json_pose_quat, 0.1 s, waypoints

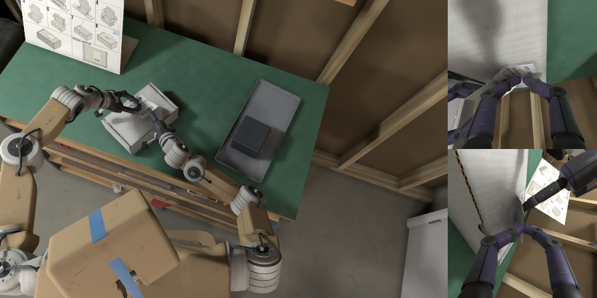R 568 38 118, 81 46 -36, 26 26 93, 0, tips 0 -6 145, 0 7 146. L 622 92 92, 34 -58 -74, 86 50 1, 2, tips 0 9 145, 0 -10 146. Base. Camera 2 -112 1230, 36 -10 -93, -2 -100 9
{"right": {"position": [0.568, 0.038, 0.118], "rotation": [0.310, 0.380, 0.731, 0.474], "gripper": 0.000, "thumb": [0.000, -0.006, 0.145], "index": [0.000, 0.007, 0.146]}, "left": {"position": [0.622, 0.092, 0.092], "rotation": [0.316, 0.466, 0.807, -0.178], "gripper": 0.002, "thumb": [0.000, 0.009, 0.145], "index": [0.000, -0.010, 0.146]}, "base": [0.000, 0.000, 0.000]}

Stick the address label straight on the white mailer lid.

{"right": {"position": [0.566, 0.036, 0.119], "rotation": [0.312, 0.380, 0.728, 0.478], "gripper": 0.018, "thumb": [0.000, -0.020, 0.145], "index": [0.000, 0.019, 0.146]}, "left": {"position": [0.621, 0.093, 0.087], "rotation": [0.311, 0.466, 0.809, -0.179], "gripper": 0.006, "thumb": [0.000, 0.013, 0.147], "index": [0.000, -0.009, 0.146]}, "base": [0.000, 0.000, -0.001]}
